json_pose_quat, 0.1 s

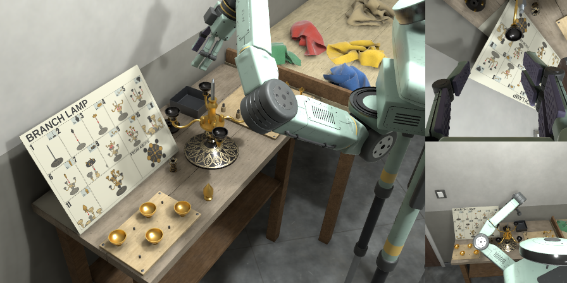R 703 -95 330, 51 10 -85, -38 92 -12, 69. Base. Camera 405 1016 981, 17 -75 -64, -97 -24 2
{"arm": {"position": [0.703, -0.095, 0.330], "rotation": [0.273, -0.206, 0.940, -0.006], "gripper": 0.069}, "base": [0.000, 0.000, 0.000]}

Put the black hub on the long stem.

{"arm": {"position": [0.762, -0.113, 0.303], "rotation": [0.209, -0.301, 0.930, -0.021], "gripper": 0.091}}
